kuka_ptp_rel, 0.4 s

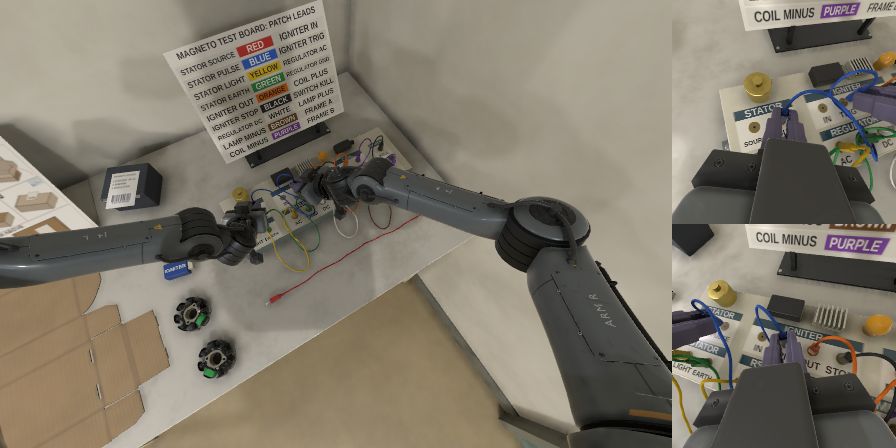R joints 70 17 -95 74 -25 -12 81, 629 82 81, 45 59 -67, 79 -61 0, 11. L joints 87 42 -122 109 -27 -55 138, 567 202 79, 74 4 -67, 5 -100 0, 11. Torso joints 427. Base. Head -3 66. Camera 219 -3 737, 40 -2 -92, -5 -100 0

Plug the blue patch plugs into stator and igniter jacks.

R: PTP_REL {A1 -0.49, A2 -0.20, A3 -0.14, A4 -0.47, A5 0.48, A6 0.07, A7 -0.41}
R: GRIP(0.0)
L: PTP_REL {A1 -0.36, A2 -0.09, A3 -0.57, A4 -0.34, A5 1.32, A6 -0.08, A7 -0.76}
L: GRIP(0.0)
